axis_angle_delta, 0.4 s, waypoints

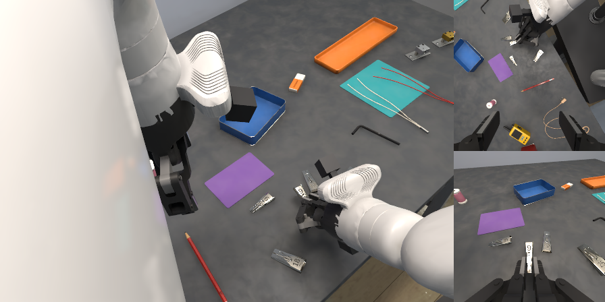R 385 -5 56, 71 -10 -70, -14 -99 0, 9. L 416 199 278, 4 -11 -99, -91 40 -8, 85. Camera 146 272 640, 57 -28 -77, -52 -85 -8

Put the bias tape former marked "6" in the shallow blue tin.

right position: 9.6 -2.1 4.8; rotation: 0.01 0.00 -1.00 11.6; gripper: 0.8
left position: 0.0 0.0 0.0
